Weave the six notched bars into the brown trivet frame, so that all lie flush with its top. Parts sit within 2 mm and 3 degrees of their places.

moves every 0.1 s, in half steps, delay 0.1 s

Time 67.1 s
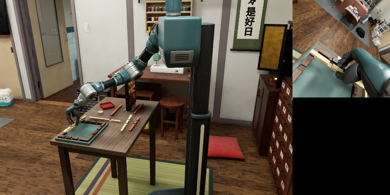C520 R395656563501600499404501528008t516534624i524557625m507556625r490543556l478542551e481593612

hold
hold
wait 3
R502500501
hold
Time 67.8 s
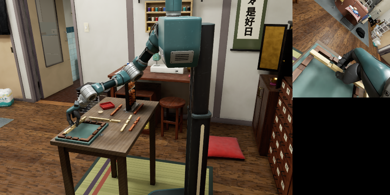C520 R395656563500600499404501528008t516534624i524557625m507556625r490543556l478542551e481593612

R502500501
hold
hold
R501504498502500501500
R502508496504498502500
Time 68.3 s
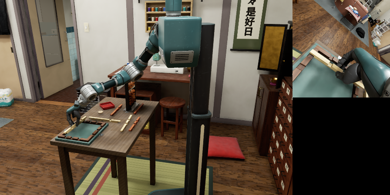C520 R395656564500600499404500528008t516534624i524557625m507556625r490543556l478542551e481593612

R502512496
R502514496502498501500
R502514496
R504514497
